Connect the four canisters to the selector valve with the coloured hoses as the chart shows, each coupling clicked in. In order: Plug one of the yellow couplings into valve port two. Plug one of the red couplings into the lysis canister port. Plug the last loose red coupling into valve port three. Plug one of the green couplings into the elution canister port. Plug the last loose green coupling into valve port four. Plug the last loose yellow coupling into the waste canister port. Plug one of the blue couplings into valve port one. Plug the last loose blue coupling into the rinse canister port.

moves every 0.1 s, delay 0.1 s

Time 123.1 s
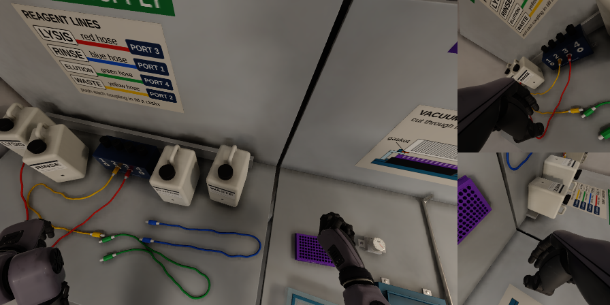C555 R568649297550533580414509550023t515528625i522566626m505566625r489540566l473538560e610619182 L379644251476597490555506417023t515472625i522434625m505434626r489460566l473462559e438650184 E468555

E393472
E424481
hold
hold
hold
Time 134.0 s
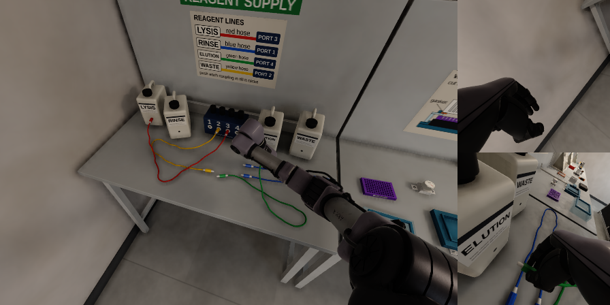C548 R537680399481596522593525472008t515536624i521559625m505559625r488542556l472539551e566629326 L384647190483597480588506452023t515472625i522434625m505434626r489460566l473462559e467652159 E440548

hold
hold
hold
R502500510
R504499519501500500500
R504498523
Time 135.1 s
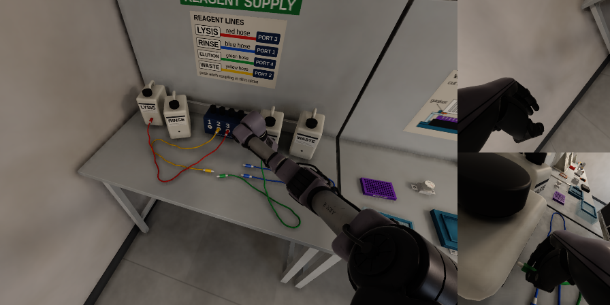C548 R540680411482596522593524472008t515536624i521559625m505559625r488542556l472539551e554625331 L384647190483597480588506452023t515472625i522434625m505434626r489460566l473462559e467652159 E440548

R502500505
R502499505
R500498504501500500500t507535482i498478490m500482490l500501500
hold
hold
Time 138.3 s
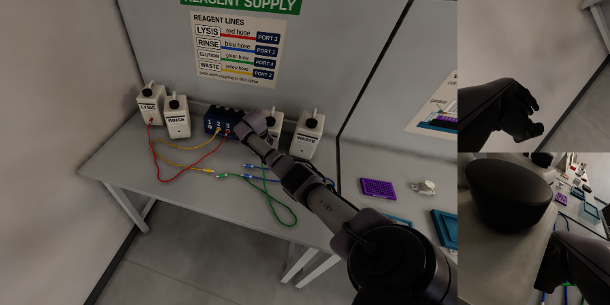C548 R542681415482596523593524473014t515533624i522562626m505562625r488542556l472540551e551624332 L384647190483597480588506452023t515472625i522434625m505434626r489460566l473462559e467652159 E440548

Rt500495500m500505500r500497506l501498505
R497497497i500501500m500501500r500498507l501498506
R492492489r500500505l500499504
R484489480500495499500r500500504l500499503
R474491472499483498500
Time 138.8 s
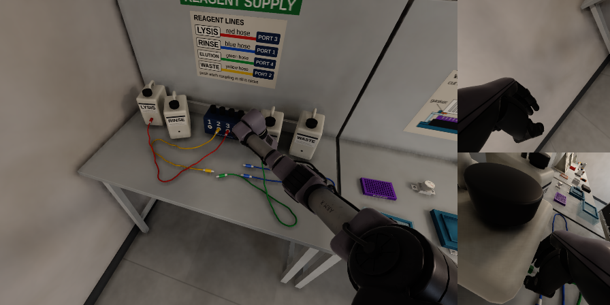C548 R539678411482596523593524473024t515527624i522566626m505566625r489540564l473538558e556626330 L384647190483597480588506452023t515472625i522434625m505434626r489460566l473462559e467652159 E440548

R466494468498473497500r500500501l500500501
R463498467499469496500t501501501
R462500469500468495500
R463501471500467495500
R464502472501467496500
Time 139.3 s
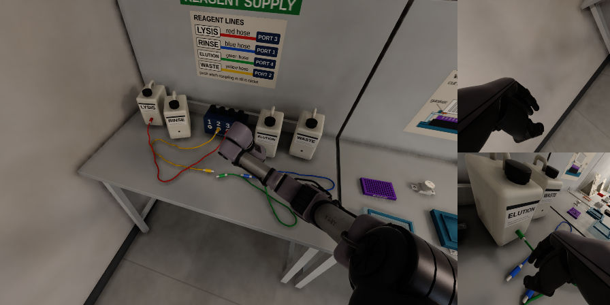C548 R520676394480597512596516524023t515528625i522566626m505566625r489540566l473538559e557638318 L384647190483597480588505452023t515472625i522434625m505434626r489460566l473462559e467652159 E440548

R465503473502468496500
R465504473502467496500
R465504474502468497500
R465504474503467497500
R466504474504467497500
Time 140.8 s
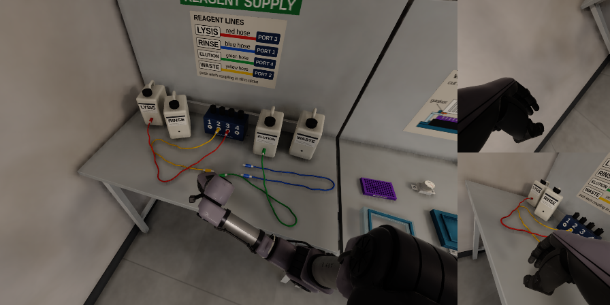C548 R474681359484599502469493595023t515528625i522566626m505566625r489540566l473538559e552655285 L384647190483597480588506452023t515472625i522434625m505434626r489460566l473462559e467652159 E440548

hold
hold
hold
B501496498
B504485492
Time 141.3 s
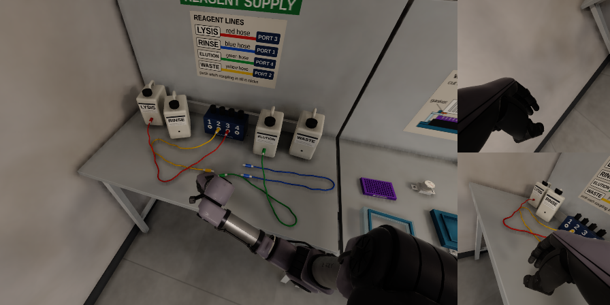C548 R474681358483599502469493595023t515528625i522566626m505566625r489540566l473538559e553655286 L384647190483597480588506452023t515472625i522434625m505434626r489460566l473462559e467652159 E440548

B508471484
B511459478
B512453475
B512455475
B509465481
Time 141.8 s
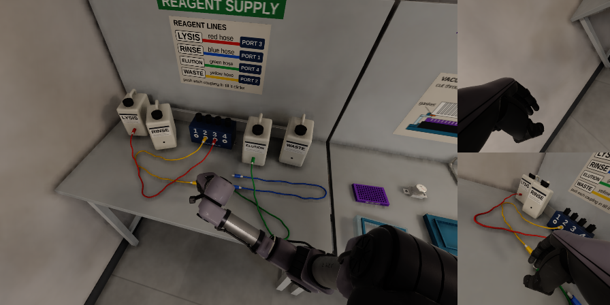C548 R474681359483599502469493595022t515528625i522566626m505566625r489540566l473538559e554655287 L384647190483597480588506452023t515472625i522434625m505434626r489460566l473462559e467652162 E440548

B505480489
hold
hold
hold
hold
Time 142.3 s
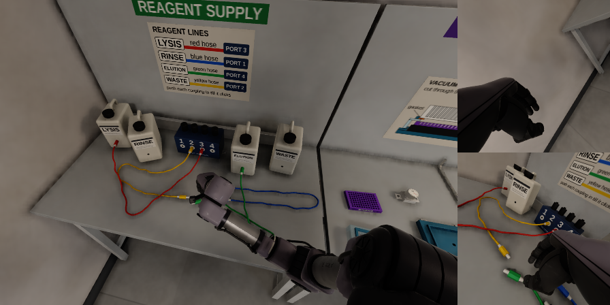C548 R473681358483598502469493595022t515528625i522566626m505566625r489540566l473538559e552655285 L384646190483596480588505452023t515472625i522434625m505434626r489460566l473462559e467652159 E440548

hold
hold
hold
R495507499
R491514498500499500500
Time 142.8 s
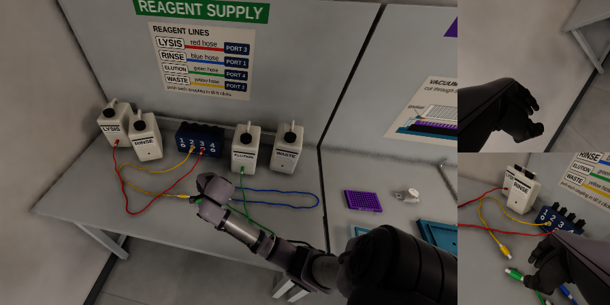C548 R473681359483599502469493595022t515528625i522566626m505566625r489540566l473538559e552655285 L384647190483597480588506452023t515472625i522434625m505434626r489460566l473462559e467652159 E440548

R491517497500498500500
R495516498
R498515499500499500500
R499513500
R499511500
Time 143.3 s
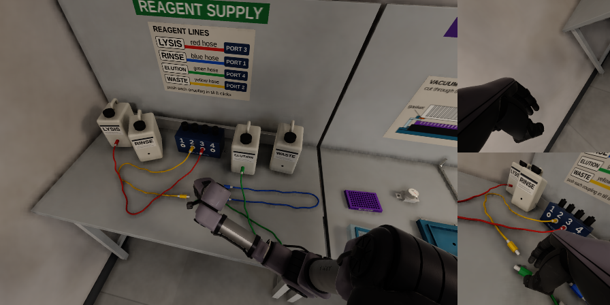C548 R470690357483599501467493594022t515528625i522566626m505566625r489540566l473538559e549656282 L384647190483597480588506452023t515472625i522434625m505434626r489460566l473462559e467652159 E440548

R500507500
hold
R500501500
Rt499500500
hold
Rt499502500i500497500m500499501
Rt500506500i499494500m500495500
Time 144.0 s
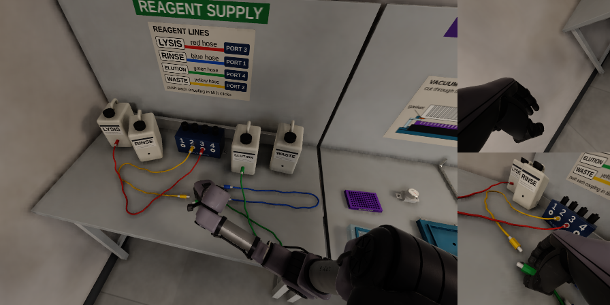C548 R470692358483599501467493594022t515528625i522565626m505566625r489540566l473538559e549656282 L384647190483597480588506452023t515472625i522434625m505434626r489460566l473462559e467652159 E440548

Ri499494500
Rt500506500i499494500m500494500
Rt500506500i499494500m500495500
Rt500501499i500499499m500495500
Rt501516495i499492497m500494497r500500499l500500499
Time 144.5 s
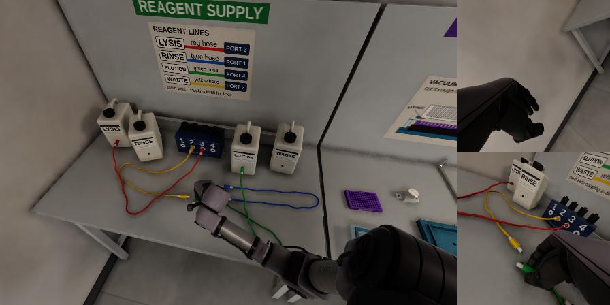C548 R470692358483599501467493594012t515532626i521559626m505559626r489540566l473538559e549656282 L384647190483597480588506452023t515472625i522434625m505434626r489460566l473462559e467652159 E440548

R501502499t503530487i499485494m500488493r500500497l500500497
Rt505540479i498479491m500483490
Rt505538480r500500497l500500498
Ri498478490m500482490r500500497l500500498
Rl500500498
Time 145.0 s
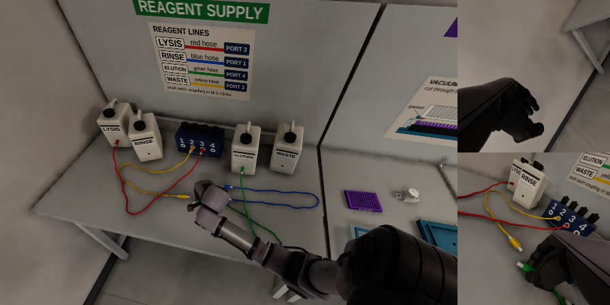C548 R470692357483599501467493594008t515535624i521559626m505559625r489540562l473538556e549656282 L384647190483597480588506452023t515472625i522434625m505434626r489460566l473462559e467652159 E440548

Rr500500497l500500498
hold
Rt506537481r500501497l500501498
R500499501
R501489504499502500500
R502478509498506499500r500501499l500501498
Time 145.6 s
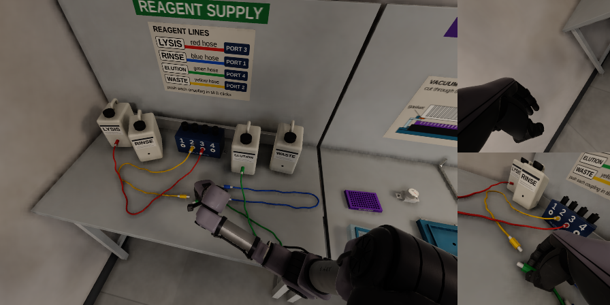C548 R470691358483599501468494595008t515535624i521559626m505559625r488541557l473539553e549656283 L384647190483597480588505452023t515472625i522434625m505434626r489460566l473462559e467652159 E440548

R502477515494517499500
R502483518490527499500
R503487520489531499500r500501499l500501499
R504490520489532500500
R505493520488532501500
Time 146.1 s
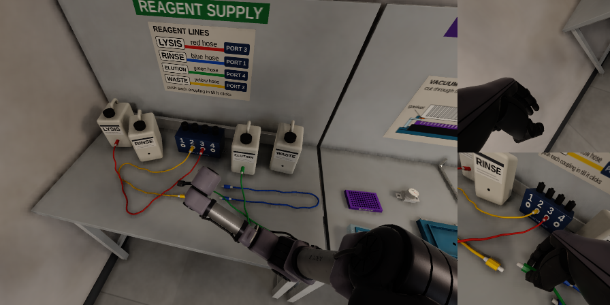C548 R472682367481598492514511598008t515535624i521559626m505559625r488542556l472540551e538651293 L384647190483597480588506452023t515472625i522434625m505434626r489460566l473462559e467652159 E440548

R505495520489532502500
R505496519490532504500
R505497519490531506500
R506498518491530507500
R506498518492530507500
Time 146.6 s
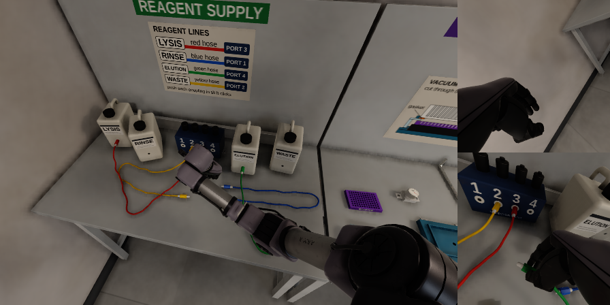C548 R474680377465593488564533569008t515535624i521559626m505559625r488543556l472540550e530643306 L384647190483597480588506452023t515472625i522434625m505434626r489460566l473462559e467652159 E440548

R506499518493531508500
R505499518494531509500
R506500517496531510500
R506501517497530510500
R505502517498530511500
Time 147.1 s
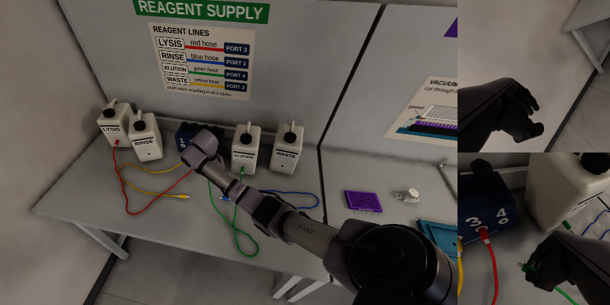C548 R477680388447584505583552519008t515535624i521559626m505559625r488543556l472540550e531636315 L384647190483597480588506452023t515472625i522434625m505434626r489460566l473462559e467652159 E440548

R504501517499529511500
R505503515500526509500
R504503513501520507500
R503503510501512505500
R502502507500505502500
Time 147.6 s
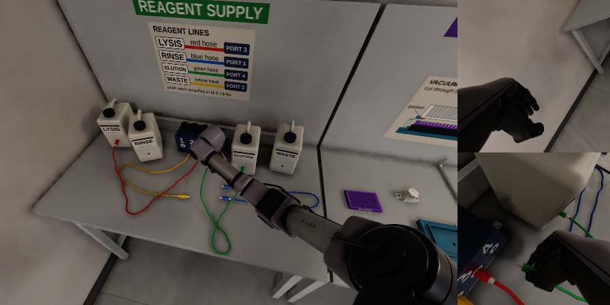C548 R478681397441575529575565485008t515535624i521559626m505559625r488543556l472540550e533635319 L384647190483597480588506452023t515472625i522434625m505434626r489460566l473462559e467652159 E440548

R501502504
hold
hold
hold
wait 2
R502499509
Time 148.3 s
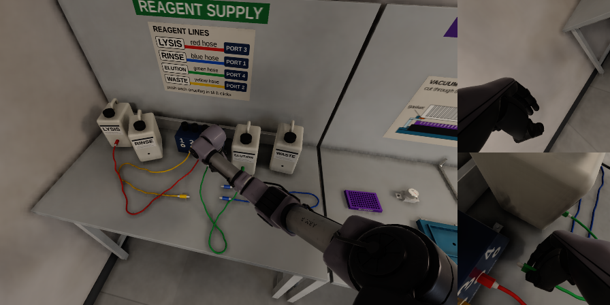C548 R479681398441575530575565484008t515535624i521559626m505559625r488543556l472540550e533634319 L384647190483597480588506452023t515472625i522434625m505434626r489460566l473462559e467652159 E440548

R503499518499501500500
R504498522499502500500
R504498521
R503499515
R502499510t507537481
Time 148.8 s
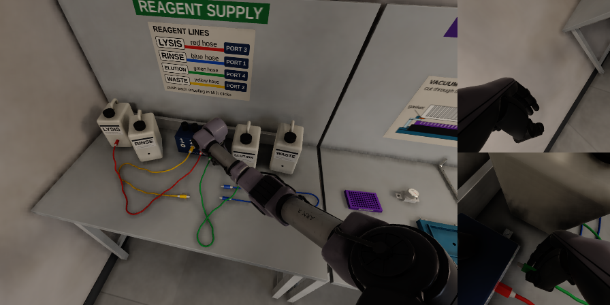C548 R480681408442576530574564482008t515535624i521559626m505559625r488543556l472540550e527626325 L384647190483597480588506452023t515472625i522434625m505434626r489460566l473462559e467652159 E440548

R501500507
R501500505
R501500505
R502500505
R502499504
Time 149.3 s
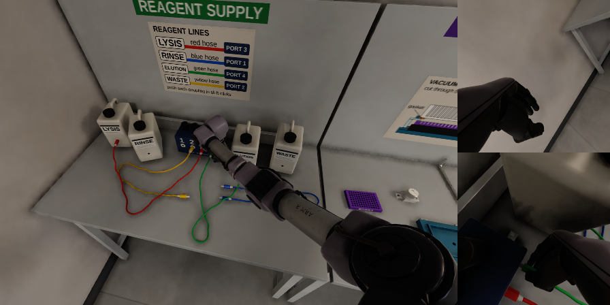C548 R481681411442576530574564483008t515535624i521559626m505559625r488543556l472540550e525623327 L384647190483597480588506452023t515472625i522434625m505434626r489460566l473462559e467652159 E440548

hold
hold
R501498503
R501498504
R502498506
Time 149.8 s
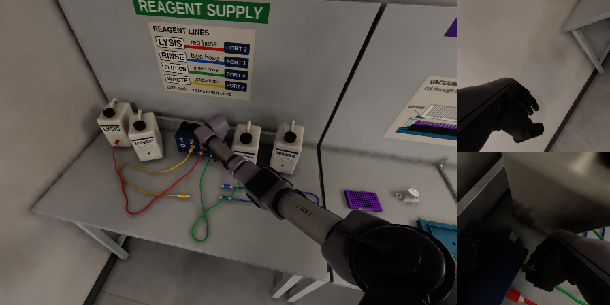C548 R481681411442576529575564483008t515535624i521559626m505559625r488543556l472540550e525622327 L384647190483597480588506452023t515472625i522434625m505434626r489460566l473462559e467652159 E440548

R502498507
R503498509
R503497511
R503496511
R503496510
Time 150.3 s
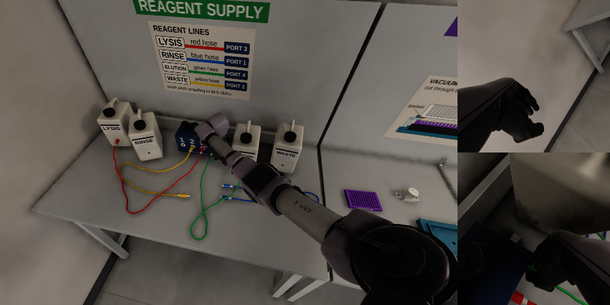C548 R482681413441576529574564482008t513536624i521558626m505559625r488543556l472540550e522618329 L384646190483596480588506452023t515472625i522434625m505434626r489460566l473462559e467652159 E440548

Rt509537481m500481489
hold
hold
R501498504
R500499499
R499500497
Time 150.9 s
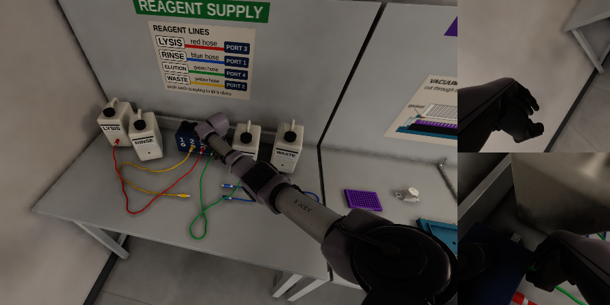C548 R481681413442576529575564482008t514535624i521558626m505559625r488543556l472540550e523620328 L384647190483596480588505452023t515472625i522434625m505434626r489460566l473462559e467652159 E440548

R499501496
hold
hold
R500500499t505529487i499483493m500486492
Rt502510497i499494498m500495498
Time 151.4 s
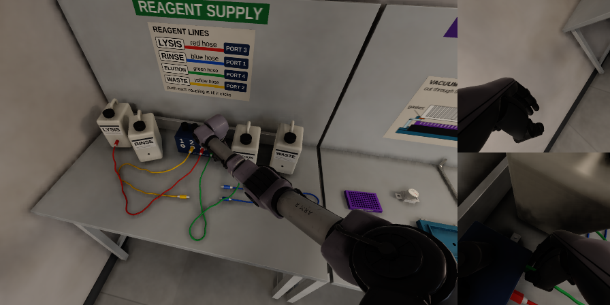C548 R481681412442575530575564483008t516535624i521558626m505559625r488543556l472540550e524621327 L384647190483597480588506452023t515472625i522434625m505434626r489460566l473462559e467652159 E440548

R500500500t500499500i500501500m500501500
hold
Ri500501500m500501500
Rt500500499
Rt500498500i500502500m500502500
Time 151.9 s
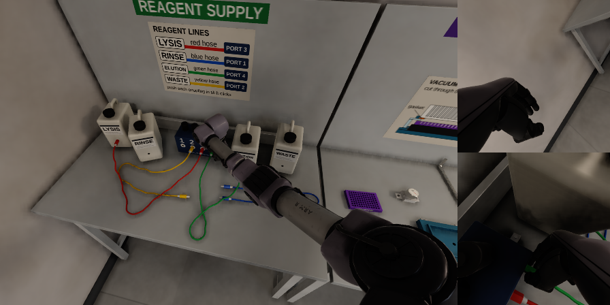C548 R481681412442576530575564483013t516533624i522561626m505561626r488543556l472540550e524621328 L384647190483597480588506452023t515472625i522434625m505434626r489460566l473462559e467652159 E440548

Rt500493499i501506499m500507499r500499503l500499503
Rt500494500r500498506l501498505
Rt500497500i500503500m500503500r500497507l501498506
R499497497r500499506l500499505 L499501498
R494492489r500500504l500499504 L496504492
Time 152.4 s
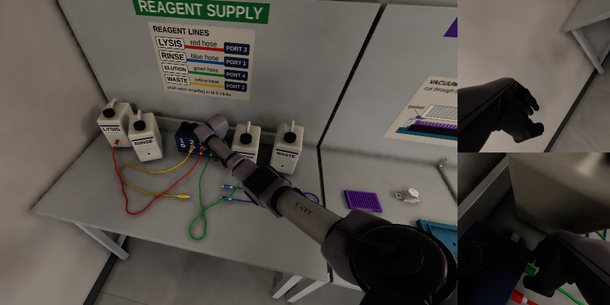C548 R481680412442576530575564483024t516527624i522566626m505567625r489540563l473538557e524621327 L384647190483597480588506452023t515472625i522434625m505434626r489460566l473462559e467652158 E440548

R488490479501497500500t499501500m500499500 L493507484
R479492469504488499500r500500502 L491510477
R473493467506479497500 L489512474
R474496470508473496500 L488513473
R479497474510469496500 L487513473
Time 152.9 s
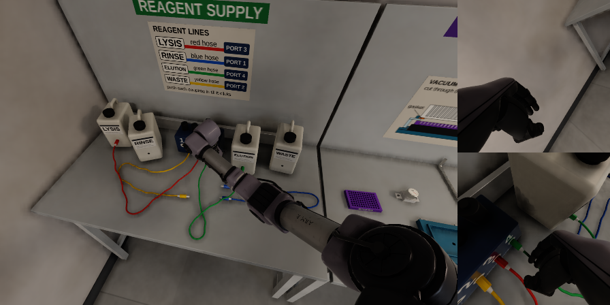C548 R470676397438576520578561510023t515528624i522566626m505566625r489540566l473537559e527633318 L378652178483596480588505452023t515472625i522434625m505434626r489460566l473462559e466645135 E440548

R484499476510467495500 L488513472
R487499477510468494500 L489513472501500500500
R488498478510468493500 L488512473502500500500
R492499478510469493500 L488512473503499499500
R495499478511469493500 L488512473504499499500
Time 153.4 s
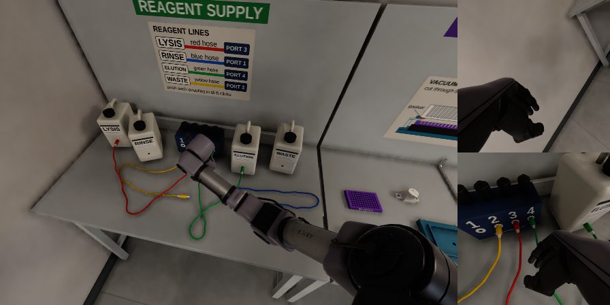C548 R463675383443582497561545565023t515528624i522566626m505566625r489540566l473537559e530642308 L372660163485597482588505453023t515472625i522434625m505434626r489460566l473462559e464628111 E440548

R498499477511469492500 L488512474504499499500
R500498477511469492500 L488512473504499498500
R502497478511469492500 L487513473504499498500
R504497477512470491500 L487513472505499498500
R507496478513470490500 L488513472505499498500
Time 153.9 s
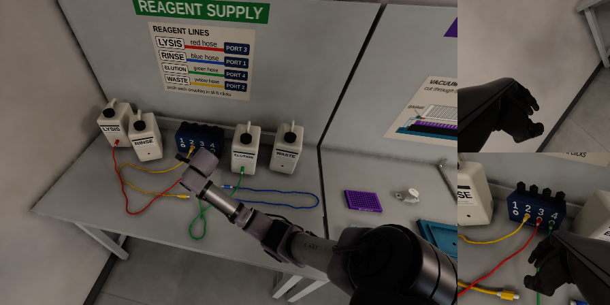C548 R465674370462592488517519597023t515528624i522566626m505566625r489540566l473537559e538649299 L365667148489599490589506455023t515472625i522434625m505434626r489460566l473462559e462612100 E440548

R509496478512470490500 L488512471505499498500
R511494479513470490500 L488512473506499498500
R513493480513472491500 L488512475505499498500
R516492480514471490500 L488512475505499498500
R518490481515471490500 L490511477505499498500
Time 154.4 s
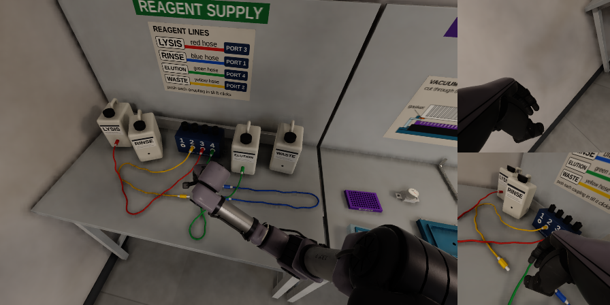C548 R472671359485599499464496593023t515528624i522566626m505566625r489540566l473537559e550653291 L359673134493600500590506457023t515472625i522434625m505434626r489460566l473462559e459608099 E440548

R520488482515472490500 L490510477505499498500
R522487483515473490500 L490510478505499498500
R523484483517472490500 L491510479505498498500
R524482482518472490500 L491509480505498498500
R524481483517475491500 L492508481505499498500
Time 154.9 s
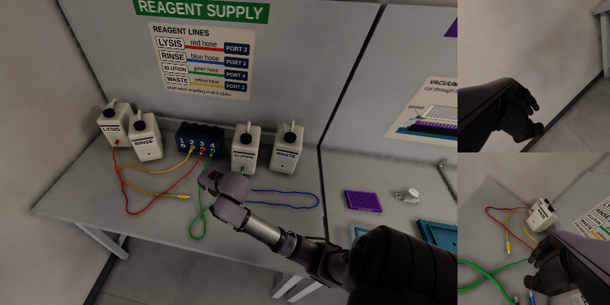C548 R485662350498596527420482557023t515528624i522566626m505566625r489540566l473537559e570653287 L353679122497599510592507460023t515472625i522434625m505434626r489460566l473462559e455612103 E440548

R520482485515479492500 L493507485505499498500
R514486488512484494500 L495505490504499498500
R508491492507490497500 L497502495503499499500
R503496496502496499500 L499500498
L500500499500500500500
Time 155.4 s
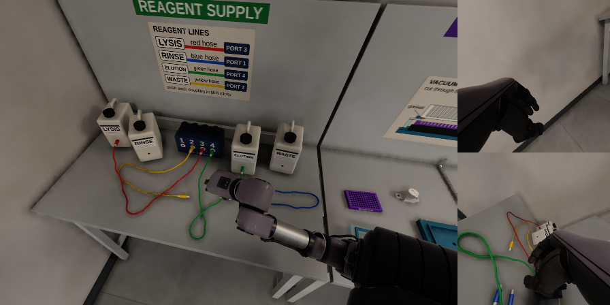C548 R492655345497589545407481531023t515528624i522566626m505566625r489540566l473537559e584649288 L351681117499599517592507462023t515472625i522434625m505434626r489460566l473462559e451613108 E440548

R500500499500500500500
hold
R500500500
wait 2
L500500499
hold
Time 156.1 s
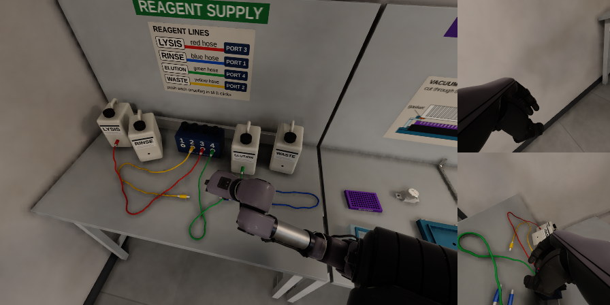C548 R492655345497589545407481531023t515528624i522566626m505566625r489540566l473537559e584649288 L351681117499599517592507462023t515472625i522434625m505434626r489460566l473462559e451613108 E440548

hold
hold
E508499
E527499
E553500
E581500
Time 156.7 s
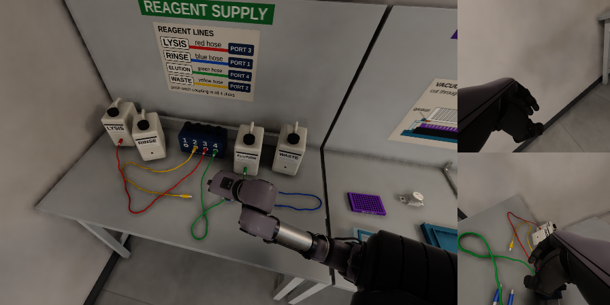C548 R499655345500589545409481537023t515528624i522566626m505566625r489540566l473537559e587649283 L345681127501599517590507456023t515472625i522434625m505434626r489460566l473462559e443613111 E444548

E608500
E630500
E648500
E660500
E667500
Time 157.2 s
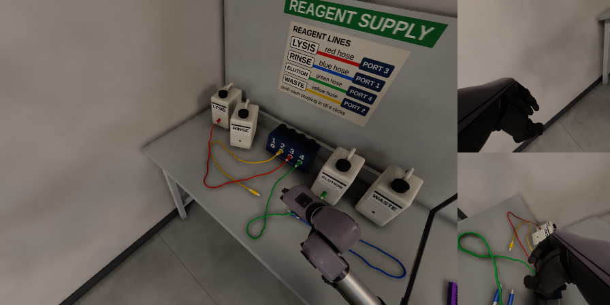C548 R569655322527589536450481585023t515528624i522566626m505566625r489540566l473537559e601649219 L314681242511599513545507411023t515472625i522434625m505434626r489460566l473462559e383613170 E481548

E668500
E662500
E650500
E633500
E610500
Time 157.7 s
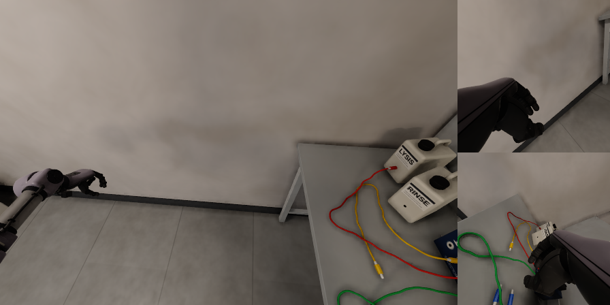C548 R615655234545589501535481592023t515528624i522566626m505566625r489540566l473537559e555649144 L392681383517599500459507409023t515472625i522434625m505434626r489460566l473462559e379613284 E532548

E584500
E555500
hold
hold
hold
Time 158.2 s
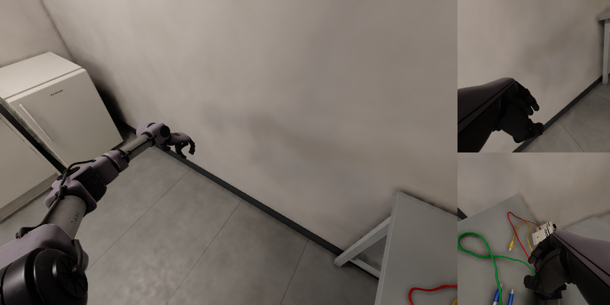C548 R609655192542589485566481573023t515528624i522566626m505566625r489540566l473537559e520649130 L456681411516599494428507431023t515472625i522434625m505434626r489460566l473462559e407613324 E554548

hold
hold
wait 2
B500500498
B499498493
B498495485
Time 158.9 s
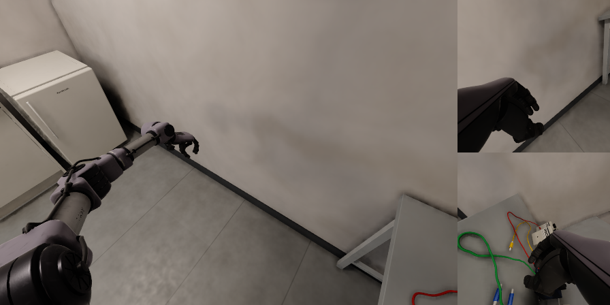C548 R608655191542589485566481572023t515528624i522566626m505566625r489540566l473537559e519649130 L457681412516599494428507431023t515472625i522434625m505434626r489460566l473462559e408613325 E554548

B497492476
B497490469
B496487461
B495485454
B494483448
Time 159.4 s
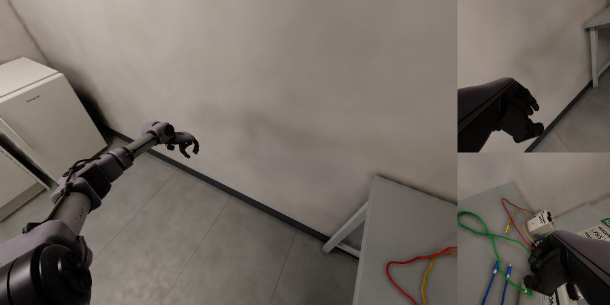C548 R608655191542589485566481573023t515528624i522566626m505566625r489540566l473537559e519649130 L457681412516599494428507431023t515472625i522434625m505434626r489460566l473462559e408613325 E554548

B493481443
B493480437
B492478432
B491477428
B491476423
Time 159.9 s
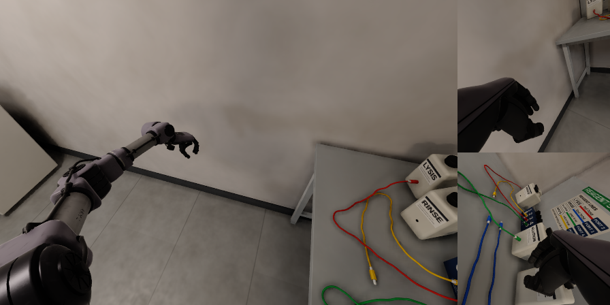C548 R608655191542589485566481573023t515528624i522566626m505566625r489540566l473537559e519649129 L457681412516599494428507431023t515472625i522434625m505434626r489460566l473462559e408614325 E554548

B491475420
B490474421
B490473419
B490474418
B490475420
